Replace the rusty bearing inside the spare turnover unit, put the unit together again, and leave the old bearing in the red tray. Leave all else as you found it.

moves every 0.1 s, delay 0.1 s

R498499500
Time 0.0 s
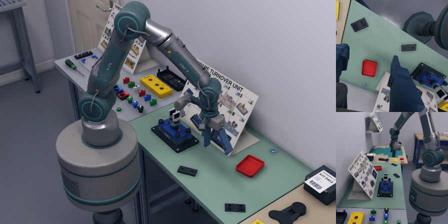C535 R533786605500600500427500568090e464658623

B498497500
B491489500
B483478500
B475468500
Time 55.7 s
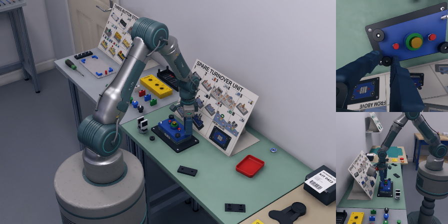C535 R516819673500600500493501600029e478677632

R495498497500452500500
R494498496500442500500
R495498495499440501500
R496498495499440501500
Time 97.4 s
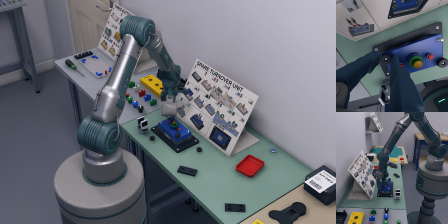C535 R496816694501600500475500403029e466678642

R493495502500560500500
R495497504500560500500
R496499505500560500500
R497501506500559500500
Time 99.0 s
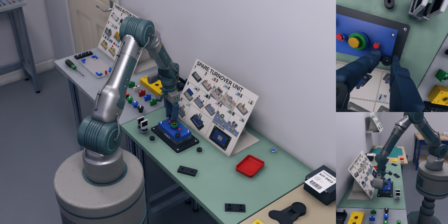C535 R495818700500600500447500585029e466681645

R499499496500475500500
R497498495500452500500
R497498494500442500500
R498498493499440500500
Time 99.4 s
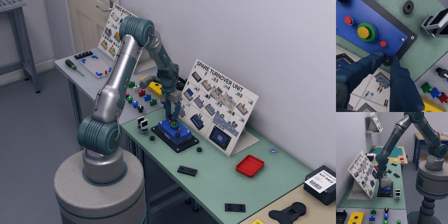C535 R494818698500600501409500542022e466680645

R499498493499440500500
R500498493499440500500
R501498493499441500500
R502498494500441500500
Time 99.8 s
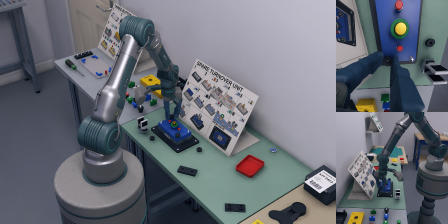C535 R494818696500600500411500455022e466679643

R503498495500440500500
R504498495500440499500
R504498496500440499500
R505498497500441499500
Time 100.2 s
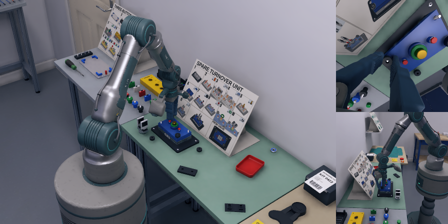C535 R496818694499600500480500402022e467679643

R504498499500441499500
R504498499500444499500
R502498499501465500500
R500498498500487500500
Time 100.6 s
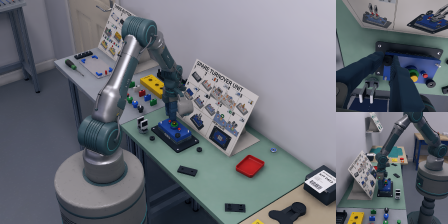C535 R498818695500600500551500414022e468679643

hold
hold
R499498497501501500510
R499498496501505500507
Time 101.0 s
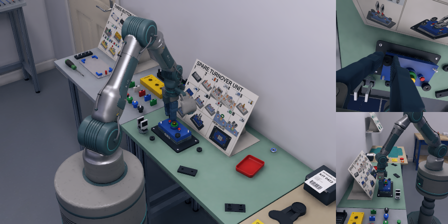C535 R498818695500600500553500415022e468679643

R497497495500525500500
R496495496500547500500
R493495498500558500500
R492495499500560500500
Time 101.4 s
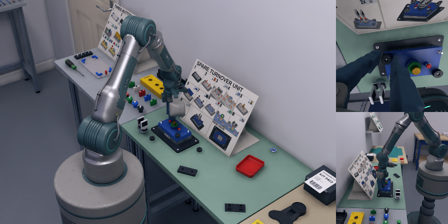C535 R497817694500600500497500400029e467678642

R493496501500560500500
R494496502500560500500
R495497504500560500500
R495498505500559500500
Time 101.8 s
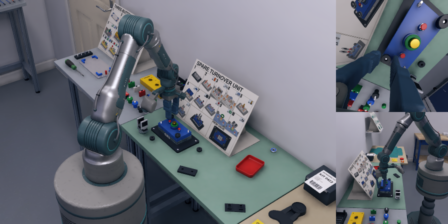C535 R494816695501600500420501440029e465677642

R497500506500559500500
R499502506500560500500
R501503506501560500500
R502502506501559500500
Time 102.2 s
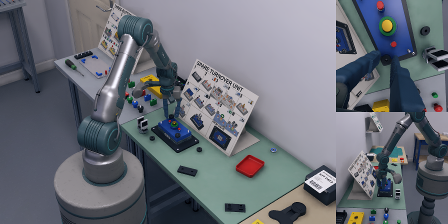C535 R493817698500600499403501525029e465679644

R503502504501559500500
R505502502501556500500
R504501501501535499500
R501499500500512500500
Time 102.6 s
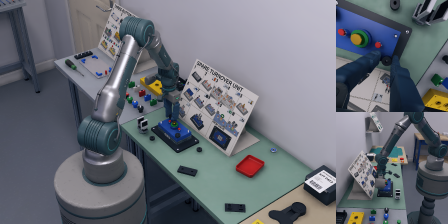C535 R495818700500600500446500584029e466681645

R499498499500501500500
hold
hold
R500499498501500500471
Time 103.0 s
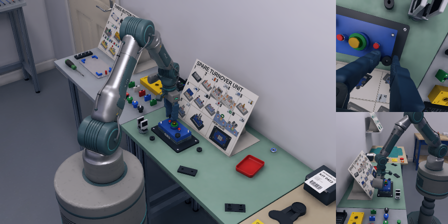C535 R495818700500600500447500585029e466681645

R500499498500496500500
R499499496500475500500
R497499495500452500500
R497499494500442500500
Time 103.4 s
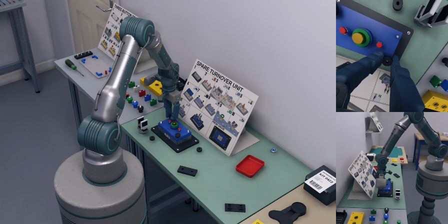C535 R495818699500600500421500561022e466680645

R498499494500440500500
R499499493500440500500
R500499493500440500500
R501499493499440500500
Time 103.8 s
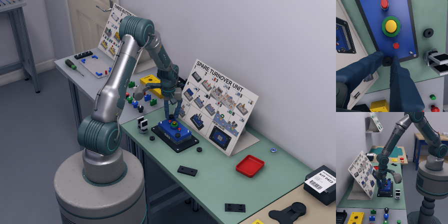C535 R494818696499600501403500476022e466679644

R502498494499441499500
R503498495500441499500
R503498495500440500500
R504498496500440499500
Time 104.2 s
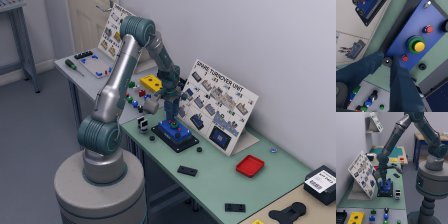C535 R496818695499600500458500409022e467679643

R504499497500440499500
R504499499500440499500
R504499499500445500500
R502499499500465500500
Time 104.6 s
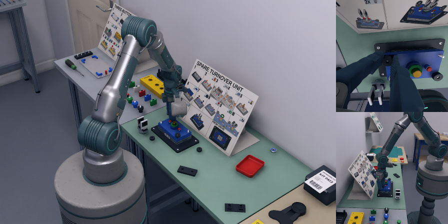C535 R498818695500600500543500410022e468679643

hold
hold
hold
R499499497500500500510
R499498496500504500507
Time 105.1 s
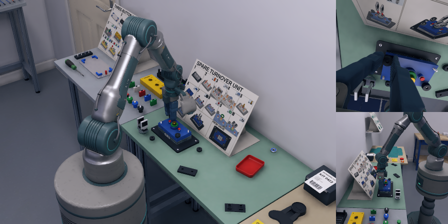C535 R499818695500600500553500415022e468679643

R497497495501525500500
R495496496501548499500
R494495497500558499500
R493495499500560500500
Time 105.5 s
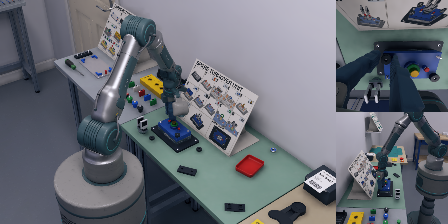C535 R497817693501600500508500400029e466678642

R493495501500560501500
R493496503500560501500
R494497504500559500500
R495498505500559500500
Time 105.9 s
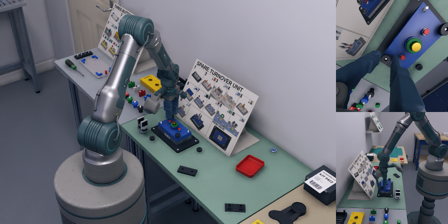C535 R494816695500600500427500432029e465677642

R497500506500560500500
R499502506500560500500
R501503506501559500500
R502502506501559500500
